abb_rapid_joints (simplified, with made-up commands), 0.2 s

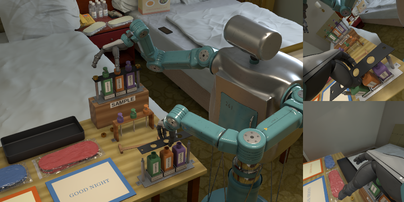R joints 38 63 19 119 50 -104 82, 477 -480 395, 56 31 -77, 48 -88 0, 96, tips 15 -12 123, 21 106 124, 4 106 125. L joints 91 6 -85 84 98 -59 -26, 428 -120 187, 0 0 -100, 17 99 0, 40, tips 14 -20 124, 24 -75 125, 6 -75 125. Torso joints 285. Base. Camera 1228 809 1220, -51 -65 -56, -78 62 -1
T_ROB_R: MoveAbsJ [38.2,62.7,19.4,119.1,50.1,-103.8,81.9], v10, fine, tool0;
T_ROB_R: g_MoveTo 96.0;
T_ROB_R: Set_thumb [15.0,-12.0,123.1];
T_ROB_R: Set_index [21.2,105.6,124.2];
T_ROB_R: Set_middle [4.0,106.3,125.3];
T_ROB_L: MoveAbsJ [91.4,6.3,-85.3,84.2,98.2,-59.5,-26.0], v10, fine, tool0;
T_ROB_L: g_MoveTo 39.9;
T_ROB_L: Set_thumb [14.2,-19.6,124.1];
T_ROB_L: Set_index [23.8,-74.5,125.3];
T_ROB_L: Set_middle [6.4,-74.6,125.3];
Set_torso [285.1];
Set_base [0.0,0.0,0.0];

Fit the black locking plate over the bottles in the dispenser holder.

T_ROB_R: MoveAbsJ [38.1,62.7,19.5,119.1,50.1,-103.8,81.9], v10, fine, tool0;
T_ROB_L: MoveAbsJ [89.2,6.4,-86.8,84.1,96.6,-57.5,-26.7], v150, fine, tool0;
T_ROB_L: g_MoveTo 25.5;
T_ROB_L: Set_thumb [15.5,-34.7,121.1];
T_ROB_L: Set_index [22.6,-67.3,124.2];
T_ROB_L: Set_middle [6.1,-66.0,123.1];
Set_base [-0.1,-0.2,0.0];
